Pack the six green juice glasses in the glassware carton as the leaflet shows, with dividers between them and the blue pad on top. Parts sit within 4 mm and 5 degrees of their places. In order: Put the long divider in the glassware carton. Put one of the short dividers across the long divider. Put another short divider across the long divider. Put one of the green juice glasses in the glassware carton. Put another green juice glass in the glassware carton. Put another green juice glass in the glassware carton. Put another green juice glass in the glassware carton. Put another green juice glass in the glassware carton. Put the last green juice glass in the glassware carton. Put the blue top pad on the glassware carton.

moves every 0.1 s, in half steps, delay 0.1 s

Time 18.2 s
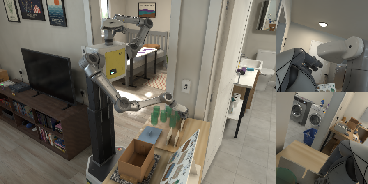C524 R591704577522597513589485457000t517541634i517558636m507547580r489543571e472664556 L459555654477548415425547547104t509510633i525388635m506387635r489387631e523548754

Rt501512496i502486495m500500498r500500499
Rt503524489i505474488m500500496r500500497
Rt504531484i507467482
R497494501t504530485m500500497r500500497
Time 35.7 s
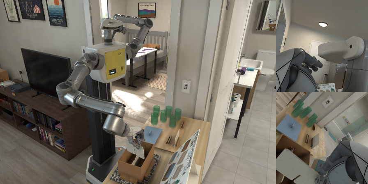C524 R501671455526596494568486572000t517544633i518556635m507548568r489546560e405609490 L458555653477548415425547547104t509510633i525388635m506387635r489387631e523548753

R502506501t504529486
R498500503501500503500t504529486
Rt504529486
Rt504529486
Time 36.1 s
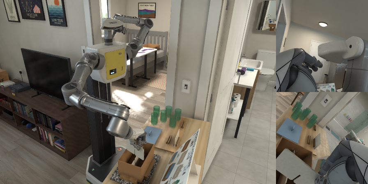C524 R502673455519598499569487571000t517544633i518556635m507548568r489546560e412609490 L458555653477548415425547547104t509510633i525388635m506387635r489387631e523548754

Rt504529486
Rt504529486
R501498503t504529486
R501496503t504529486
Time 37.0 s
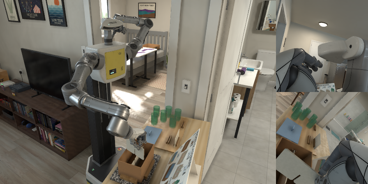C524 R502673456519598499569487571000t517544633i518556635m507548568r489546560e412609490 L458555653477548415425547547104t509510633i525388635m506387635r489387631e523548754

R496508502500504500500t504529486
R496522502t504529486
R499530502500500500500t504529486
R501526505500490500500t504529486
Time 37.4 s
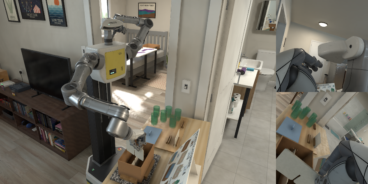C524 R502676456519598499570487570000t517544633i518556635m507548568r489546560e412611490 L458555653477548415425547547104t509510633i525388635m506387635r489387631e523548754

R503516506500480500500t504529486
R505508507500474500500t504529486
R506504510500468500500t504529486
R505502512499466502500t504529486
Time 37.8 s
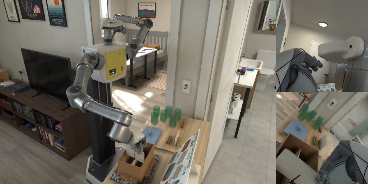C524 R502680456520598501563486576000t517544633i518556635m507548568r489546560e419614491 L458555653477548415425547547104t509510633i525388635m506387635r489387631e523548754

R503502511499468502500t504529486
R502500508500480500500t504529486
Rt504529486
Rt504529486
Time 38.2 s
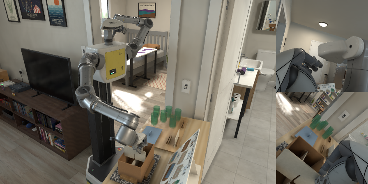C524 R503681458519598506543486589000t517544633i518556635m507548568r489546560e430615492 L458555653477548415425546547104t509510633i525388635m506387635r489387631e523548754

R497496501499500502500t504529486
Rt504529486
Rt504529486
R499500502t504529486
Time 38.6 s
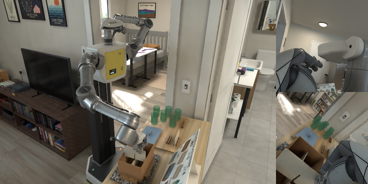C524 R503681458519598506542486590000t517544633i518556635m507548568r489546560e430615492 L458555653477548415425547547104t509510633i525388635m506387635r489387631e523548754

R497502501t504529486
R497510501t504529486
R498518503t504529486e514502504
R500528504t504529486
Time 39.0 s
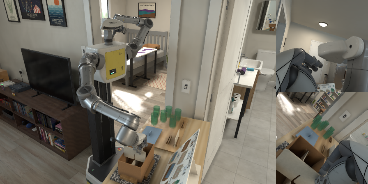C524 R503682458518598506542487590000t517544633i518556635m507548568r489546560e431615493 L458555653477548415425547547104t509510633i525388635m506387635r489387631e523548754

R499534502t504529486
R498534503t504529486
R498530503t505529486
R498526503497500501500t505529486
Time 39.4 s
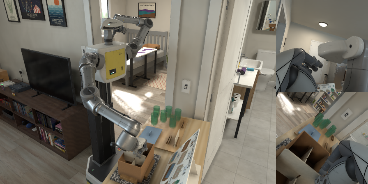C524 R503689458518598506542486590000t517544633i518556635m507548568r489546560e435618494 L458555653477548415425547547104t509510633i525388635m506387635r489387631e523548754

R498522503t505529486
R499526502t505529486
R500532500t505529486
R501530498t505528486
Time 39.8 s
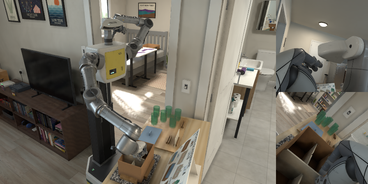C524 R503695458518598505542487590000t517544633i518556635m507548568r489546560e439621496 L458555653477548415425547547104t509510633i525388635m506387635r489387631e523548754

R501524503t505528486
R498514508t505528486e540502514
Rt505528487e523500509
R497502505t505528487
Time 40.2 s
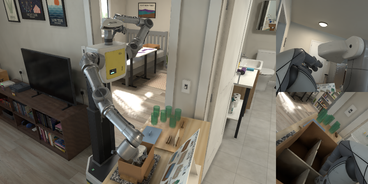C524 R503701458519598506542487590000t518544633i518556635m507548568r489546560e450622501 L459555654477548415425546547104t509510633i525388635m506387635r489387631e523547754

Rt505528487
Rt505528487
Rt503522491i504477489
Rt501508497i501492497e491506495
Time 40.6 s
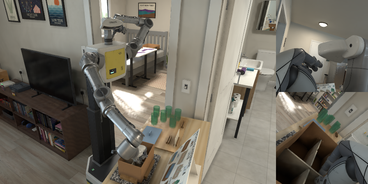C524 R504701458518598505542487590000t518544633i518556635m507548568r489546560e452621501 L458555654477548415425547547104t509510633i525388635m506387635r489387631e523547754

R498500503t500499500i500501500e486508492
Re490506494
Rt500499500
Ri500500499
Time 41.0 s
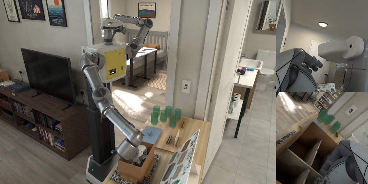C524 R504701458518598505542487590000t517542634i518558636m507548568r489546560e450622500 L458555654477548415425547547104t509510633i525388635m506387635r489387631e523548754

Rt500498500i500502500
Rt499493500i499508500m500499503r500499503
Rt498491500i498510500m500500505r500498506
Rt499494500i499507500m500499508r500497507
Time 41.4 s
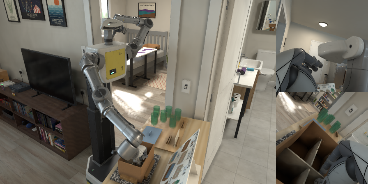C524 R504702458518598505542487590000t517540634i518561635m507548568r489546561e449622500 L458555653477548415425547547104t509510633i525388635m506387635r489387631e523548754

Rt500498500i499502500m500499507r500498507
R496484502m500501504r500499505
R496462502m500500502r500500504
R495446504t500501501m499500502
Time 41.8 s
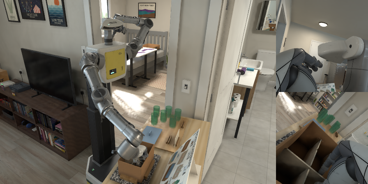C524 R504701458518598505542488590007t516534634i517567635m507547577r489543569e446622499 L459555654477548415425546547104t509510633i525388635m506387635r489387631e523548754

R496442507501502498500m499500502
R510448515499510497500m500500502
R528464532497522498500m500500502
R542476547495532497500e427492486
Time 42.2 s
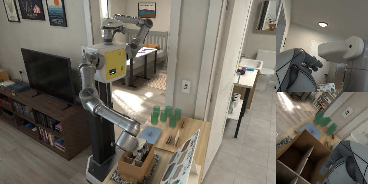C524 R504690459518598504545488588006t516535635i517567635m507547579r489543571e432619494 L458555653477548415425547547104t509510633i525388635m506387635r489387631e523548754

R549482556496536495500
R551486560494538494500
R553492561494538494500
R554494559494536494500
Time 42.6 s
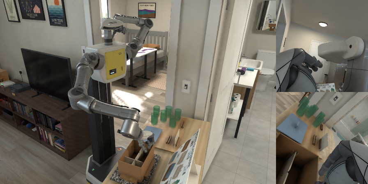C524 R515686469519598494566492574006t516535635i517567635m507547580r489543571e417617492 L458555653477548415425547547104t509510633i525388635m506387635r489387631e523548754

R555496557494536494500
R555496557492538493500
R554498559492538493500
R556498563494536494500
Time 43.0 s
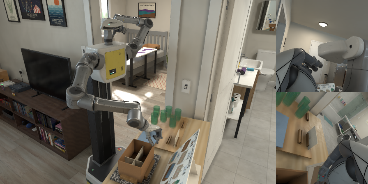C524 R525685479518597486582493556006t516535635i517567635m507547580r489543571e415616491 L458555653477548415425547547104t509510633i525388635m506387635r489387631e523548753

R557500561494536494500
R558502559491536495500
R556502558490538494500
R556504558491538495500
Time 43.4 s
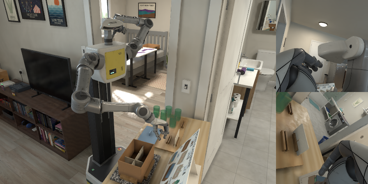C524 R539685494515596476595493529006t516535635i517567635m507547580r489543571e421626495 L458555654477548415425547547104t509510633i525388635m506387635r489387631e523548753

R556506555491538495500
R557508554491538495500
R556512555490538497500e581558561
R556514555490538497500e586548564
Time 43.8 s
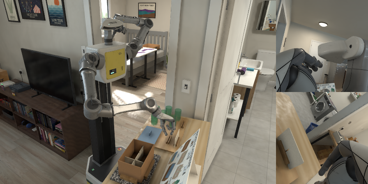C524 R551687505509594468600490501006t516535635i517567635m507547580r489543571e435643505 L458555654477548415425546547104t509510633i525388635m506387635r489387631e523548754

R556518555490538497500
R546526548490534497500
R533532535492530498500
R517526522494520499500
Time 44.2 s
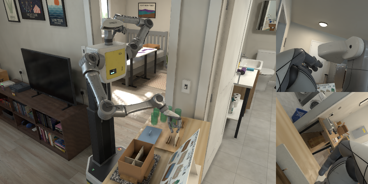C524 R562691516502592461596488475006t516535635i517567635m507547580r489543571e452652519 L459555654477548415425547547104t509510633i525388635m506387635r489387631e523548753

R507512508
R499502502498502499500
hold
hold
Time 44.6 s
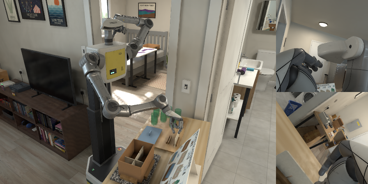C524 R565695519499591459593487467006t516535635i517567635m507547580r489543571e457655525 L459555654477548415425547547104t509510633i525388635m506387635r489387631e523548754

hold
R498498499
R495498497
hold
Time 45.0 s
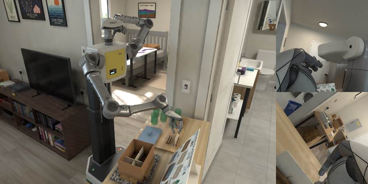C524 R565695519499591459593487467006t516535635i517567635m507547580r489543571e457655525 L459555654477548415425546547104t509510633i525388635m506387635r489387631e523548754

hold
hold
hold
R501512498500502500500
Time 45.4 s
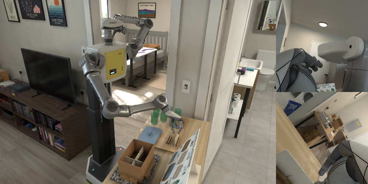C524 R565695519499591459593486467006t516535635i517567635m507547580r489543571e456655525 L458555654477548415425547547104t509510633i525388635m506387635r489387631e523548754

R502526497498502499500
R501532498
R498530499t500503500i500499500
R497526501t501506500i500496500
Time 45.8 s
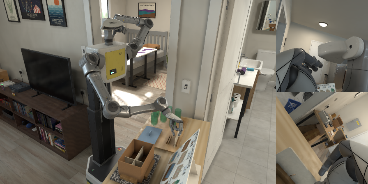C524 R565700518498591458593486466006t516535635i517567635m507547580r489543571e457657527 L459555654477548415425547547104t509510633i525388635m506387635r489387631e523548754

R497520501
R497510498t501505500i501496500
R497502498t501505500i501496500
Rt501505500i501496500
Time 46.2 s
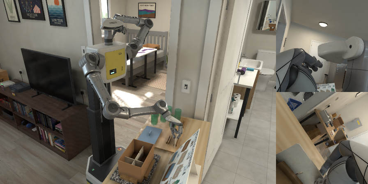C524 R565704518498591458593486466000t517540635i517563635m507547580r489543571e456658529 L459555654477548415425547547104t509510633i525388635m506387635r489387631e523548754

Rt501504500i500496500
Rt500501500i500499500
Rt501512495i502488495m500500499r500500499
Rt502524489i504477489m500500496r500500497
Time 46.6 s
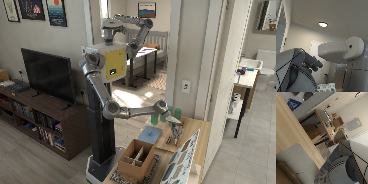C524 R565704518499591458593486466000t517544635i517561636m507547580r489543571e456658529 L459555654477548415425547547104t509510633i525388635m506387635r489387631e523548753

Rt504532484i506470484
R497494501t503531485m500500497r500500497
R497476501t504530485m500500497r500500497e504488489
R495454497500496500500t503530485m500500497r500500497
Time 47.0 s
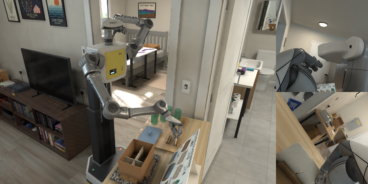C524 R565704518498591458593486466000t518546634i518558635m507547576r489543568e456658529 L459555654477548415425547547104t509510633i525388635m506387635r489387631e523548753

R480438486500484500500t503530485m500500497r500500497
R462432473500472500500t503530485m500500497r500501497
R445438459500464500500t503530485m500500497r500501497
R435448453502462501500t503530485m500500497r500501497
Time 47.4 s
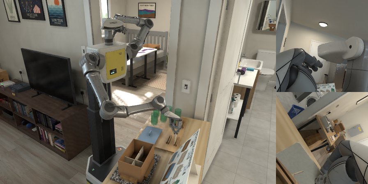C524 R563694517502591458596486474000t518546634i518558635m507547573r489543565e450653519 L459555654477548415425546547104t509510633i525388635m506387635r489387631e523548753

R432454449502462501500t503530485m500500497e410442425
R433458448503464499500t503530485m500500497r500501498e409430429
R432462447503464499500t503530485m500501498e407424437
R429464447502462501500t503530485m500501498r500502499e409418445
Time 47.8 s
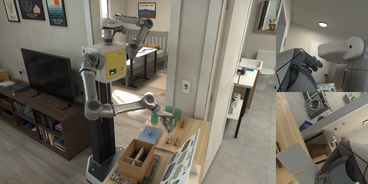C524 R549682505515591461599486505000t518546634i518558635m507548569r489545561e431642503 L458555654477548415425547547104t509510633i525388635m506387635r489387631e523548753

R427466446502462501500t503530485e414408453
R428468445502462501500t503530485
R428472445502462501500t503530485
R430476446503462499500t503530485
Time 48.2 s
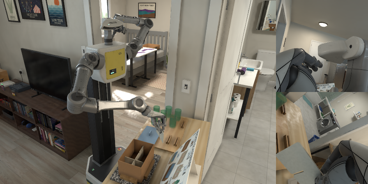C524 R536676495524591465595486529000t518546634i518558635m507549568r489547560e412622493 L458555654477548415425547547104t509510633i525388635m506387635r489387631e523548754

R437480450503466499500t503530485
R443482451502472501500t503530485e483398490
R445486452501474503500t503530485e475452499
R439492451501470503500t503530485e466512506
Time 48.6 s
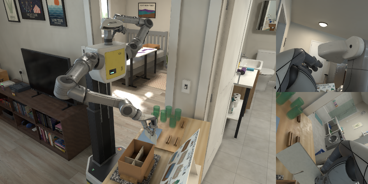C524 R521671483533591474582486555000t518546634i518558635m507549568r489547560e403598489 L458555653477548415425547547104t509510633i525388635m506387635r489387631e523548754

R435498453502466501500t503530485e471530506
R448512463503470499500t503530485e488532505
R467518476502478501500t503530485
R485512489t503530485
